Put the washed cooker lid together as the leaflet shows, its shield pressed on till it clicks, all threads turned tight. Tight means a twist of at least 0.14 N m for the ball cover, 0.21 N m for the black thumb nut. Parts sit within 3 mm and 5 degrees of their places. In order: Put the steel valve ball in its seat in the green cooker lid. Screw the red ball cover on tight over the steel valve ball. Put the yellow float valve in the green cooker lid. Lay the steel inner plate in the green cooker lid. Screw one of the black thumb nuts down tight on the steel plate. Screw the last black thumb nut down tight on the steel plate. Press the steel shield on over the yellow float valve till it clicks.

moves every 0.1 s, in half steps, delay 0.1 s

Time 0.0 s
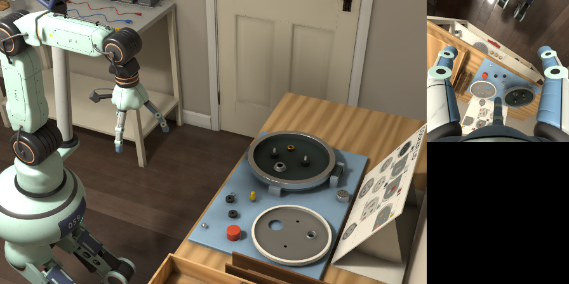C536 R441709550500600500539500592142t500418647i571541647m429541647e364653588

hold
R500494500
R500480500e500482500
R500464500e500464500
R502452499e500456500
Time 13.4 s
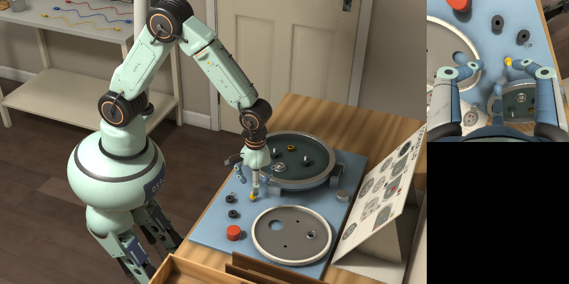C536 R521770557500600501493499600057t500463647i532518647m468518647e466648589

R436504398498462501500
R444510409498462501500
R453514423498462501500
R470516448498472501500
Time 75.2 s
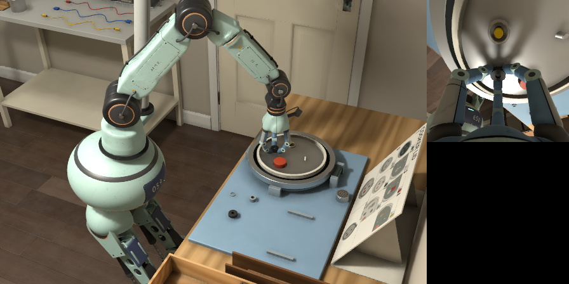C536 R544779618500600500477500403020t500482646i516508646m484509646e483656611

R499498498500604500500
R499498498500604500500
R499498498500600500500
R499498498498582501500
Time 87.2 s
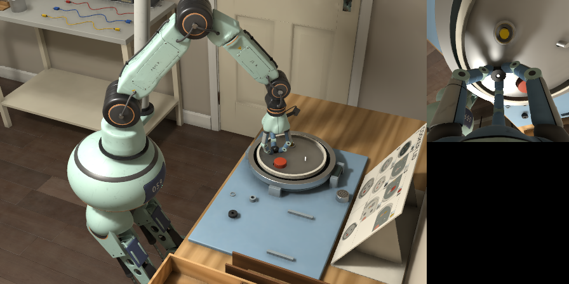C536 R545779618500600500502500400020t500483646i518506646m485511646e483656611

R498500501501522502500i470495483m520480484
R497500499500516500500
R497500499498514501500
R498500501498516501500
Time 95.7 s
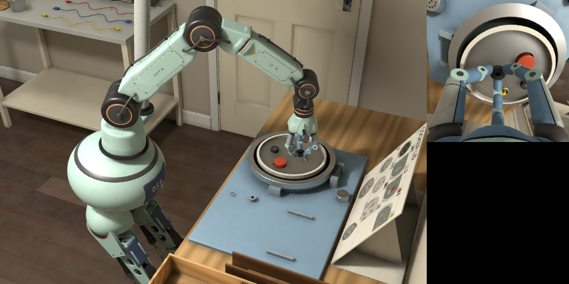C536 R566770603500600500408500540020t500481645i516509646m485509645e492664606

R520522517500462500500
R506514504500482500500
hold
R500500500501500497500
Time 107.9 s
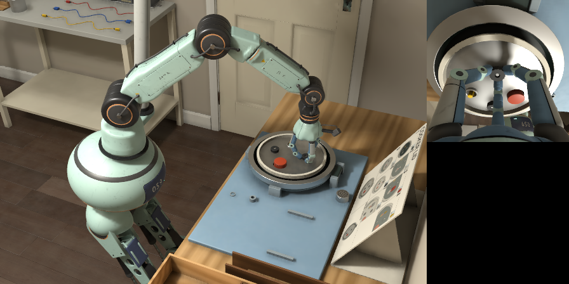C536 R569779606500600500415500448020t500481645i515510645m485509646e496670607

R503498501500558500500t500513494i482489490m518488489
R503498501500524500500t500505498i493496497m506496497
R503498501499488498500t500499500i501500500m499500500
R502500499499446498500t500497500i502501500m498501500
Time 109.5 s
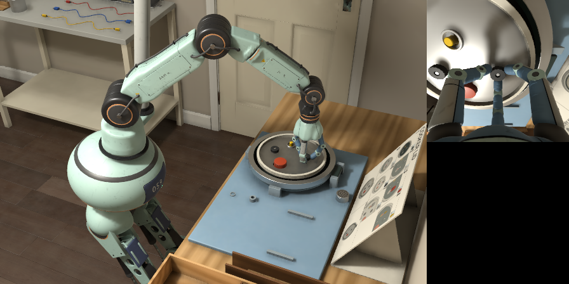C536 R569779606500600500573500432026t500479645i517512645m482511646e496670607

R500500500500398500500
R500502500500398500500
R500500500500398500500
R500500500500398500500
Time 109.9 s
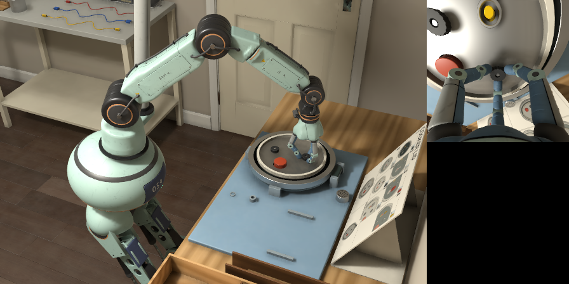C536 R569779606500600500600500502026t500479645i517512645m482511646e496670607

R500500500500396500500
R500500500500396500500
R500500500500398500500
R500500500500398500500
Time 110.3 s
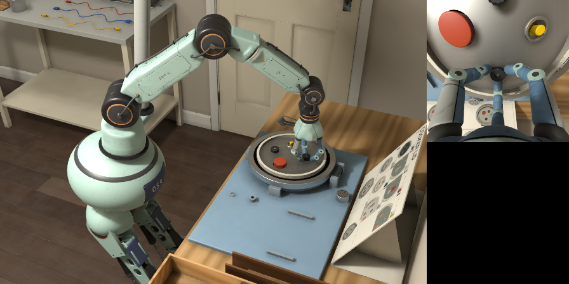C536 R569779606500600500570500571026t500479645i517512645m482511646e496670607

R500500500500396500500
R500500500500398500500
R500500500500398500500
R500500500500398500500
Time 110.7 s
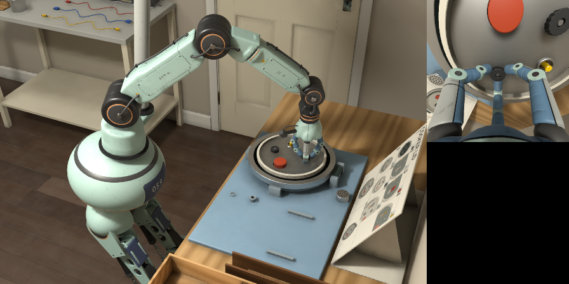C536 R569779606500600500501500600026t500479645i517512645m482511646e496670606

R500500500500398500500
R500500500499398498500
R500500500499400498500
R500500500500408500500
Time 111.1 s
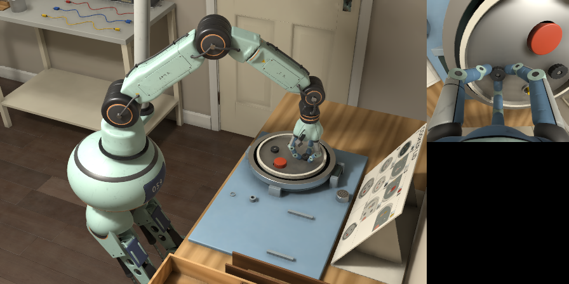C536 R569779606500600500431500572026t500479645i517512645m482511646e496669607

R500500500500422500500t500497501i499498501m499501500
R500500500500442500500
R500500500500462500500t500501500i499498500m503498499
R500500500500482500500t500511496i489492493m514492493
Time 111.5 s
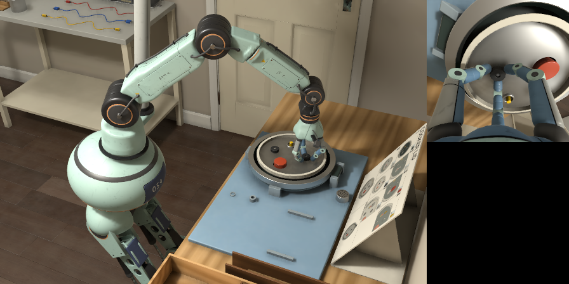C536 R569779606500600500404500529027t500477646i517511646m481511646e496670607

Rt500518492i479487487m523487487
Rt500516492i480487487m521488487
Rt500511495i485490491m516491491
hold
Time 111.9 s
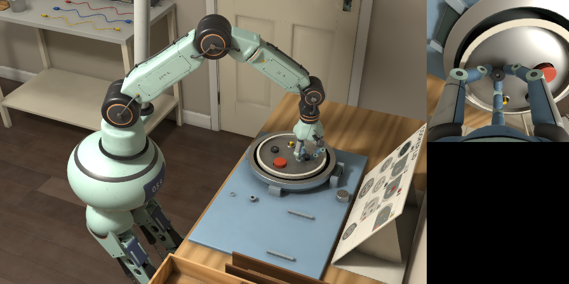C536 R569779606500600500403500524021t500481645i516510645m485509645e496670607

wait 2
R502496499
hold
Rt500512494i484490490m517490490
Rt500514493i481489489m519488488
Rt500516492i479488487m522487486
R502498499500514500500t500517491i478487486m523486485
R502498499500538500500
R502496499500566500500m522486485
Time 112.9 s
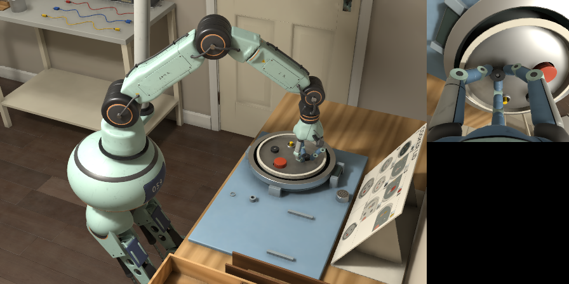C536 R569779606500600500405500532020t500481645i516510645m485510645e496670607

R502496499500588500500
R502498499500600500500
R500498500500604500500
R500496500498606501500
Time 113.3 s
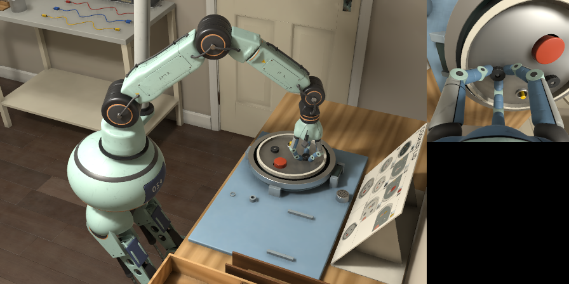C536 R569779606500600501444500583020t500481645i516510645m486510645e496670607

R502498499498606501500
R499498498500602500500
R499496498500602500500m520484486
R499498498500604500500
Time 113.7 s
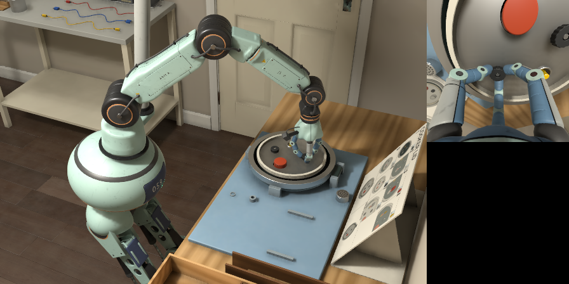C536 R570779606500600500518500598020t500481645i516510645m486510645e496670607

R499498498500606500500
R499496498500604500500
R500496500500604500500i477488486
R498498501500604500500
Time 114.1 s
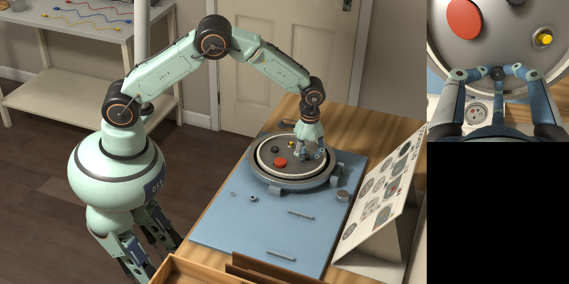C536 R570779606500600500582500557020t500481645i516510645m486510645e496670607

R498498501500604500500
R498496501500604500500
R498498501500604500500
R498498501500604500500
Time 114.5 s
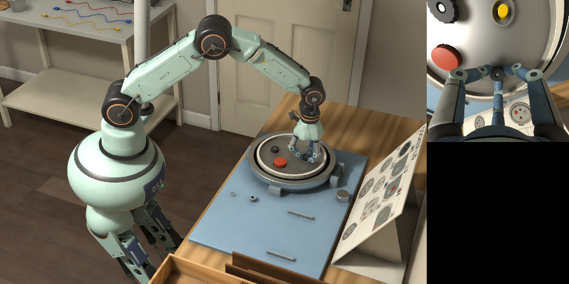C536 R570779606500600500598500483020t500481645i516510645m486510645e496670607

R498496501500602500500
R498498501500604500500
R500498500500604500500
R501496502500604500500
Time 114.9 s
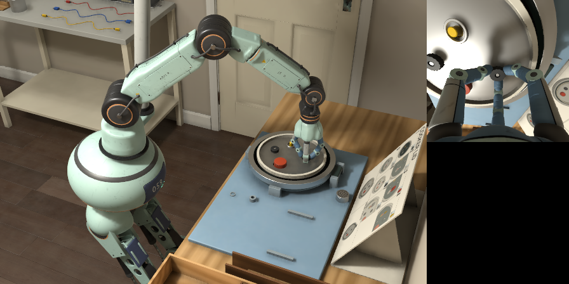C536 R569779605500600500558500419020t500481645i515510645m486510645e496670607

R501498502500604500500
R501498502499604498500i478488486m520483485
R501496502499604498500
R501498502500604500500
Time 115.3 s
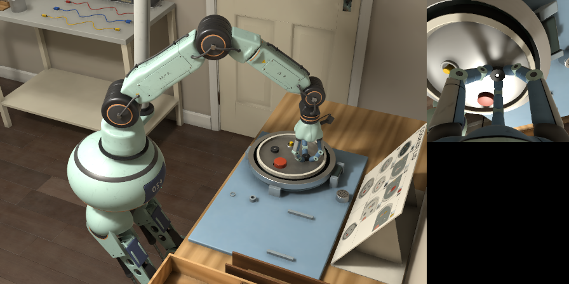C536 R569779605500600500484500401020t500481645i515510645m485509645e496670607

R501498502500604500500
R501496502500604500500
R501496502499602498500
R503498501499590498500
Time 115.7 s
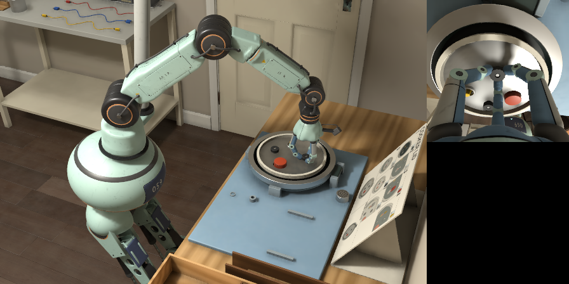C536 R569779606500600500420500440020t500481645i515510645m485509645e496670607

R503498501500570500500
R503496501500540500500t500509496i488494494m511491493
R503498501500508500500t500499500i499500500m501500500
R502498499500468500500t500498500i502501500m498501500
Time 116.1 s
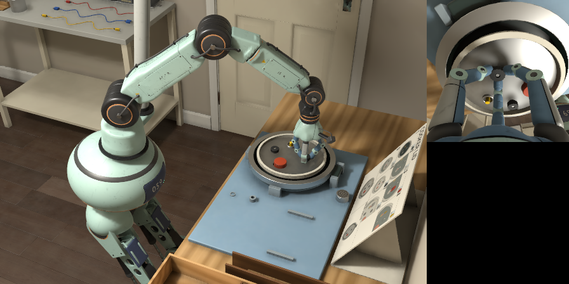C536 R569779606500600500402500479021t500481645i516511645m485510645e496670607

R502498499500426500500
R500498500500402500500
R500500500500396500500
R500500500502396499500t500501500m502500499
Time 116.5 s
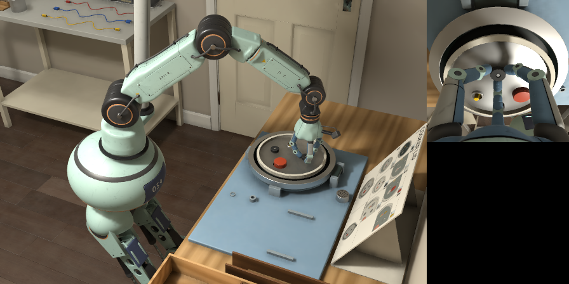C536 R569779606500600500428500430026t500479645i517512645m482510646e496670607

R500500500502398499500
R500500500500396500500m502500500
R500500500500394500500m503500500
R500500500500394500500
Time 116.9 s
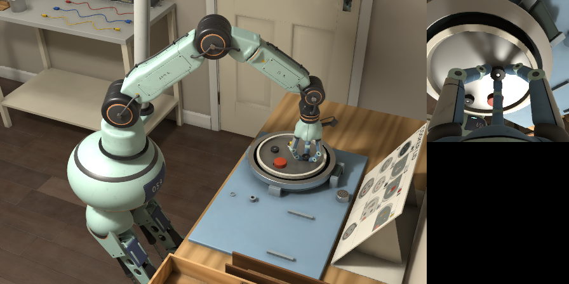C536 R569779606500600500497500400025t500480645i518512645m482510646e496670607

R502500499500394500500
R500500500500396500500m503499499
R500500500500396500500
R502500499500396500500
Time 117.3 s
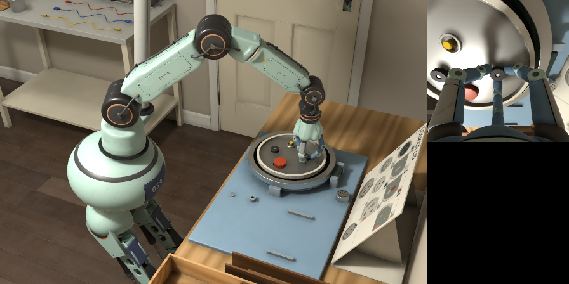C536 R569779606500600500569500427025t500479645i518512645m482510646e496670607

R503502501500396500500m504500498
R500502500500396500500
R500500500500394500500
R500500500500402500500
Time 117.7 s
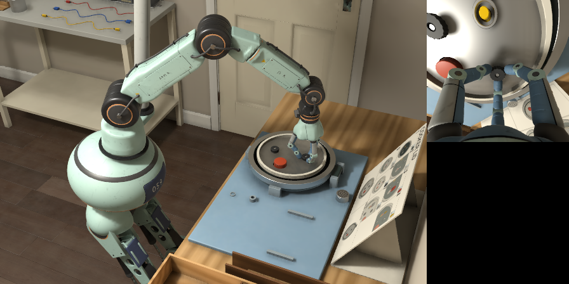C536 R569779606500600500600500498025t500479645i518512645m484510645e496670607

R500500500500414500500
R500500500500432500500t500505498i494495497m507496497
R501500502500452500500t500512495i484489492m516491492
R501500502500472500500t500513494i484489491m517491491
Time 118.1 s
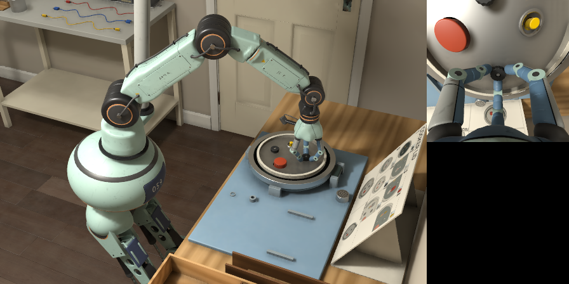C536 R569779605500600500585500553023t500480645i517511645m484509645e496670607

R498500501500488500500t500511495i486490492m516493492
Rt500511495
Rt500512495i485490492m518494491
Rt500514494i483488490m520492489
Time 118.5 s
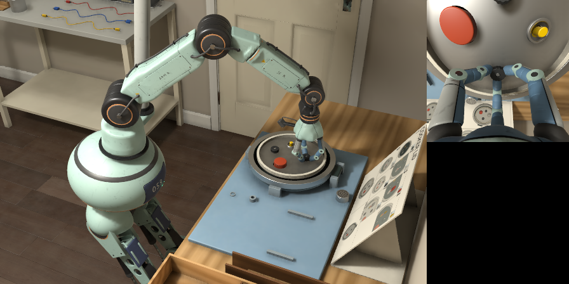C536 R570779606500600500580500561021t500481645i515511645m484507645e496670607

R500498500500514500500t500517492i480486487m524490486
R500498500500540500500
R499500503500566500500
R499500503500586500500t500511495i485491492m516494492
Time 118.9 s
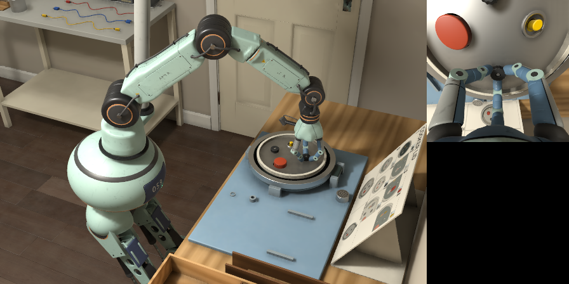C536 R570779605500600500593500537020t500481645i516510645m485508644e496670607

R499500503500598500500m517494491
R499500503500602500500t500514493i482489489m519492489
R501500502500602500500t500516492i480487487m522491487
R501500502500604500500t500517491i479487486m523490485
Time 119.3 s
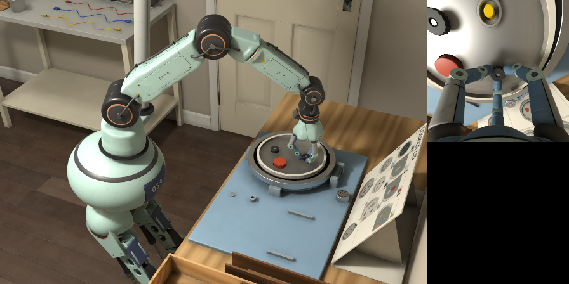C536 R569779605500600500593500464020t500481645i516510645m485508645e496670607

R501500502502602499500m523490486
R501500502502602499500
R501498502500594500500
R503498501500580500500
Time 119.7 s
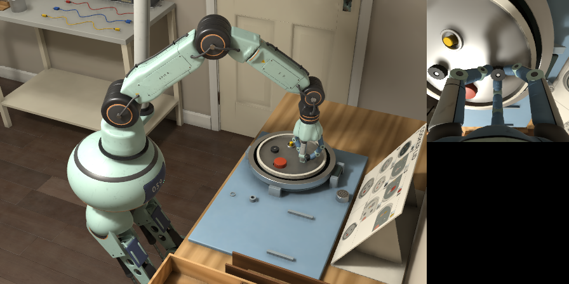C536 R569779606500600500544500410020t500481645i516510645m485508645e496670607

R503500501500568500500
R503500501500556500500
R503498501499546498500
R503498501499544498500
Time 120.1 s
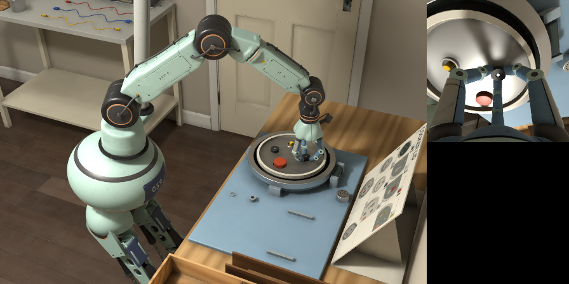C536 R569779606500600500502500400020t500481645i516510645m485508645e496670607

R503500501500544500500
R502500499500544500500
R502498499500546500500t500516492m524491486
R502498499500546500500
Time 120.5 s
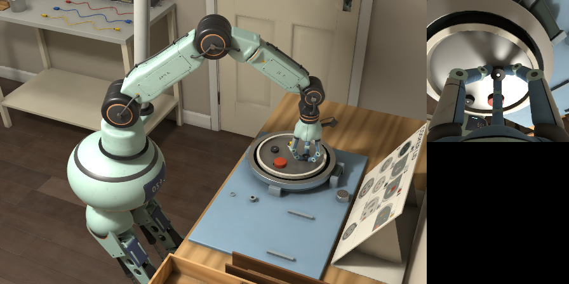C536 R569779606500600500468500405020t500482645i516510645m485508645e496670607

R502500499500544500500
R502500499499544498500
R502498499499544498500
R502498499500544500500
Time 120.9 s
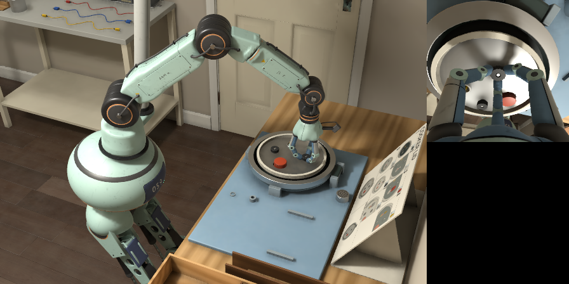C536 R569779606500600500439500421020t500481645i516510645m485509645e496670607

R504500498500544500500
R504500498500544500500
R501498497500546500500i477488487m523490486
R501498497500546500500
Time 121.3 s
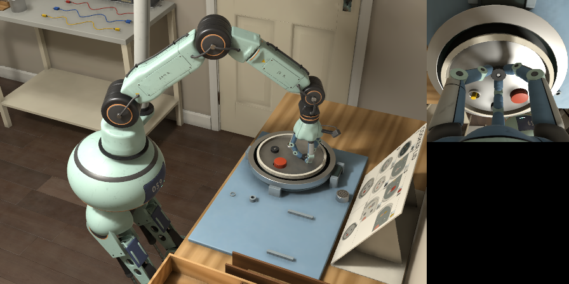C536 R569779606500600500416500446020t500481645i517509645m486510645e496670607

R501500497500546500500
R501500497500546500500i475491486m521487486
R501500497500534500500
R501500497500516500500i474494486m520484486
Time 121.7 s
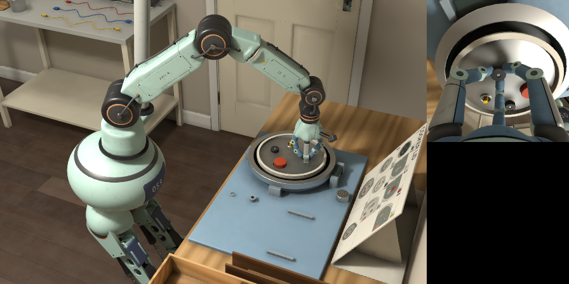C536 R569779606500600500403500474020t500482644i518507645m487512644e496670607

hold
Ri473495486m519483486
hold
R499498498500496500500t500508496i487496494m511491494
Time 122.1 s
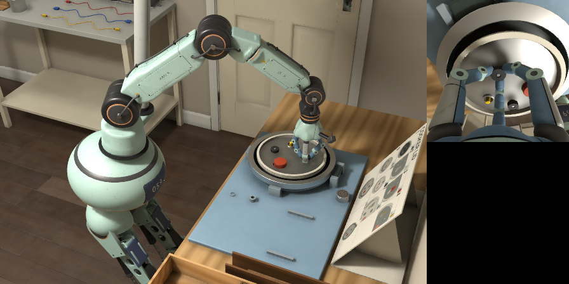C536 R569779606500600500403500476020t500482644i517508645m487512645e496670607

R499498498500488500500t500501500i500499500m501500500
R500500500500466500500t500498500i502500500m499502500
R500500500499436498500
R499500498500414500500
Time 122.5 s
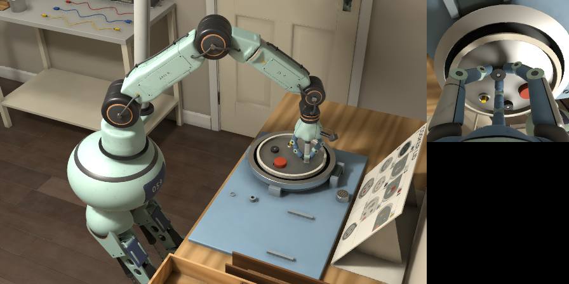C536 R569779606500600500413500451025t500479645i519508645m484513646e496670607

R499500498500406500500
R500500500500406500500
R500500500500406500500
R500500500500406500500
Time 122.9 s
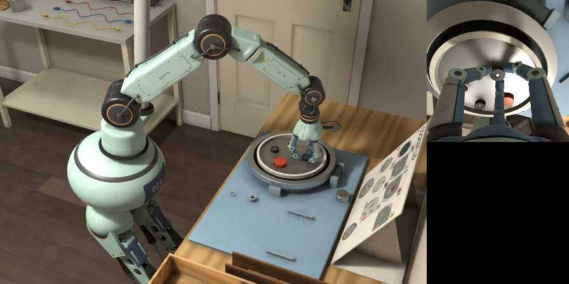C536 R569779606500600500465500406025t500479645i520508645m484514645e496670607

R500500500500406500500t500501499
R500500500500406500500m502499499
R500500500500406500500
R500500500500412500500t500501500
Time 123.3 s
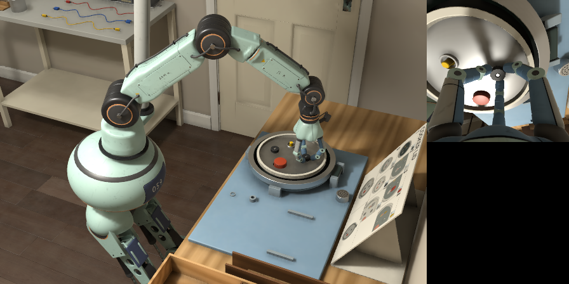C536 R569779606500600500534500406025t500479644i520508645m485513645e496670607

R500500500500422500500m501500500
R502500499500438500500t500495502i497502501m496499501
R502500499501456502500
R500500500501474502500i497501501m496499501
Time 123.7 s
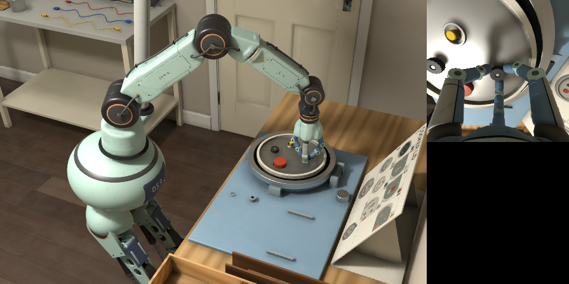C536 R569779606500600500574500432028t500476646i518510646m482512646e496670607

Ri497499501
Ri499500500m500499500
Rt500508497i490494495m510494496
Rt500516493i481489488m520488489
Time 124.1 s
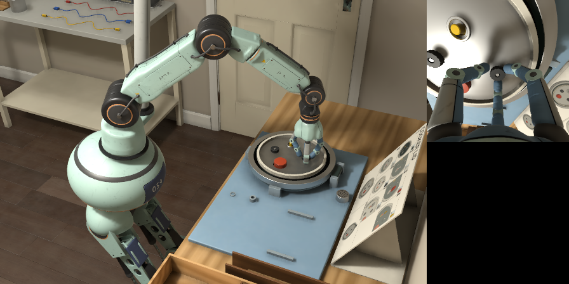C536 R570779606500600500576500436027t500476646i517510646m482511646e496670607

Rt500520491i475485483m524486485
R498500501500504500500
R498500501500520500500
R498500501500536500500i477487485
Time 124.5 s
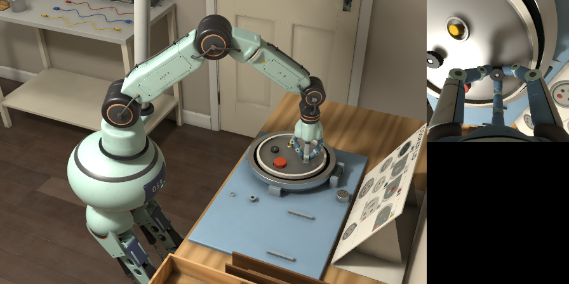C536 R570779606500600500573500431020t500481644i515509645m485510644e496670607

R498500501500544500500
R499498503500546500500m519485487
R499498503500546500500
R501500502500546500500i474490484m517484487
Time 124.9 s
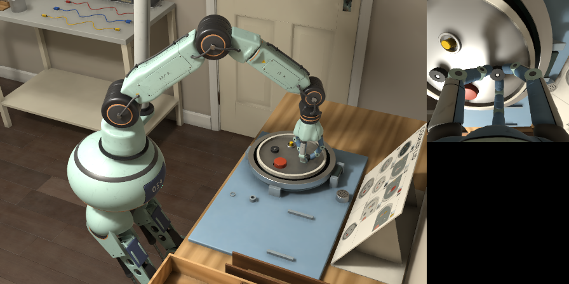C536 R569779605500600500547500412020t500481644i517507645m487511644e496670606

R501500502500548500500
R501498502500546500500
R501500502500534500500i473492484m516482487
R501500502499524498500
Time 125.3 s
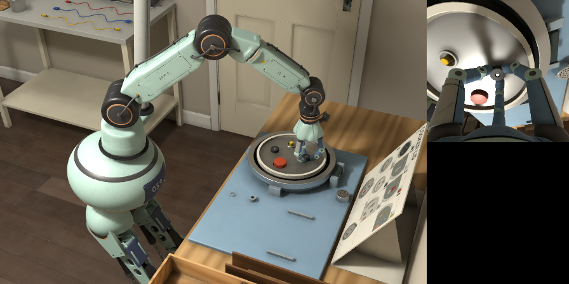C536 R569779605500600500519500402020t500481644i517506645m488512644e496670606

R501498502499520498500i472493484m515480487
R501498502500518500500
R500500500500494500500
Ri472495484m514479487
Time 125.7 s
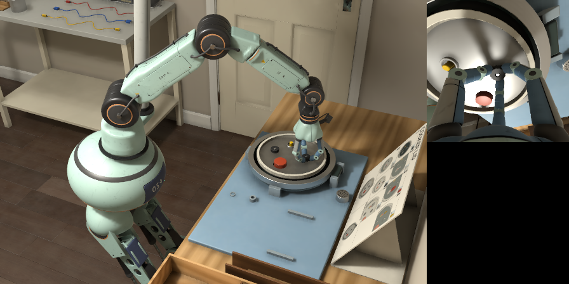C536 R569779605500600500514500401020t500481644i517506645m487512644e496669606

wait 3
Rt500508496i486495493m509491494
R500498500t500501500i499500500m501500500
R500494500t500498500i502501500m498501500
R502490499t500499500i500501500m499500500
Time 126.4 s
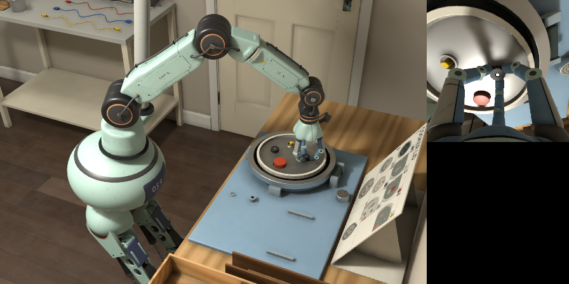C536 R569779605500600500516500401023t500480645i519507646m487513645e496669606

R504474498t500498500i501502500m497500500
R510460488500506500500t500495500i506504500m494502500
R533462453500524500500t500487501i512509500m486505501
R559476415500544500500m487505501
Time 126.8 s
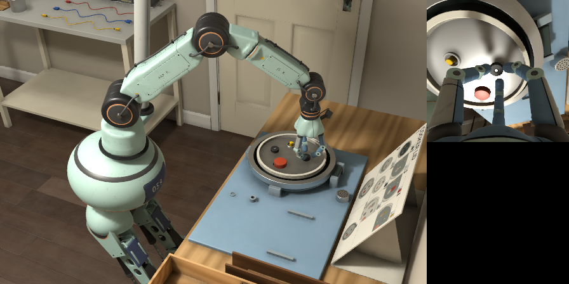C536 R571772603501600500512500401031t500475645i522509646m482514645e495669605

R571492396501556502500t500492501i507507500m490504501
R572502393501564502500m495502501
R564510404498568501500t500498501m497501501
R554518420497566499500m498500501
